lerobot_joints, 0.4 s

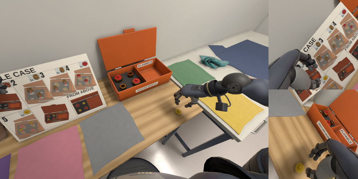R joints 71 94 -83 132 93 -44 -17, 375 -292 932, 0 0 -100, 64 77 0, 26, tips 16 26 124, 24 67 125, 6 67 125, -10 40 66, -21 39 60. L joints 118 99 -88 127 88 -84 27, 388 406 1113, 0 0 -100, -100 3 0, 26, tips 15 -26 124, 24 -67 125, 7 -67 126, -10 -40 66, -22 -39 59. Torso joints 678. Base. Head -8 50. Camera 126 -11 1385, 64 -9 -77, -14 -99 0
{"right_j1.pos": 71.1, "right_j2.pos": 93.9, "right_j3.pos": -83.1, "right_j4.pos": 131.7, "right_j5.pos": 92.8, "right_j6.pos": -44.1, "right_j7.pos": -16.5, "right_grip.pos": 27, "right_thumb_x.pos": 15.6, "right_thumb_y.pos": 26.0, "right_thumb_z.pos": 124.0, "right_index_x.pos": 23.7, "right_index_y.pos": 67.1, "right_index_z.pos": 125.0, "right_middle_x.pos": 6.2, "right_middle_y.pos": 67.5, "right_middle_z.pos": 124.8, "right_ring_x.pos": -9.7, "right_ring_y.pos": 40.2, "right_ring_z.pos": 65.7, "right_little_x.pos": -20.9, "right_little_y.pos": 39.5, "right_little_z.pos": 59.7, "left_j1.pos": 118.5, "left_j2.pos": 99.3, "left_j3.pos": -87.6, "left_j4.pos": 127.4, "left_j5.pos": 88.4, "left_j6.pos": -83.7, "left_j7.pos": 27.2, "left_grip.pos": 27, "left_thumb_x.pos": 14.9, "left_thumb_y.pos": -26.1, "left_thumb_z.pos": 124.3, "left_index_x.pos": 23.9, "left_index_y.pos": -67.3, "left_index_z.pos": 125.5, "left_middle_x.pos": 6.5, "left_middle_y.pos": -67.1, "left_middle_z.pos": 125.7, "left_ring_x.pos": -9.7, "left_ring_y.pos": -40.5, "left_ring_z.pos": 66.1, "left_little_x.pos": -21.7, "left_little_y.pos": -39.3, "left_little_z.pos": 59.3, "t1.pos": 677.7, "forward.pos": 0.0, "left.pos": 0.0, "turn_left.pos": 0.0, "pan.pos": -7.9, "tilt.pos": 50.1}

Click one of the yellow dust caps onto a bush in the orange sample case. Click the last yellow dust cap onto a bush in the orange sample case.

{"right_j1.pos": 70.4, "right_j2.pos": 93.7, "right_j3.pos": -84.0, "right_j4.pos": 131.6, "right_j5.pos": 91.6, "right_j6.pos": -42.9, "right_j7.pos": -16.4, "right_grip.pos": 27, "right_thumb_x.pos": 15.4, "right_thumb_y.pos": 25.2, "right_thumb_z.pos": 124.3, "right_index_x.pos": 23.0, "right_index_y.pos": 67.3, "right_index_z.pos": 125.6, "right_middle_x.pos": 6.1, "right_middle_y.pos": 67.6, "right_middle_z.pos": 124.7, "right_ring_x.pos": -9.8, "right_ring_y.pos": 40.2, "right_ring_z.pos": 65.5, "right_little_x.pos": -21.0, "right_little_y.pos": 39.5, "right_little_z.pos": 59.4, "left_j1.pos": 121.5, "left_j2.pos": 108.7, "left_j3.pos": -87.7, "left_j4.pos": 118.0, "left_j5.pos": 90.7, "left_j6.pos": -86.4, "left_j7.pos": 8.4, "left_grip.pos": 27, "left_thumb_x.pos": 15.1, "left_thumb_y.pos": -26.3, "left_thumb_z.pos": 124.7, "left_index_x.pos": 24.2, "left_index_y.pos": -67.3, "left_index_z.pos": 125.8, "left_middle_x.pos": 6.5, "left_middle_y.pos": -66.9, "left_middle_z.pos": 125.3, "left_ring_x.pos": -9.8, "left_ring_y.pos": -39.8, "left_ring_z.pos": 65.8, "left_little_x.pos": -21.4, "left_little_y.pos": -39.5, "left_little_z.pos": 59.0, "t1.pos": 678.9, "forward.pos": 0.0, "left.pos": 0.0, "turn_left.pos": 0.0, "pan.pos": -7.9, "tilt.pos": 50.0}
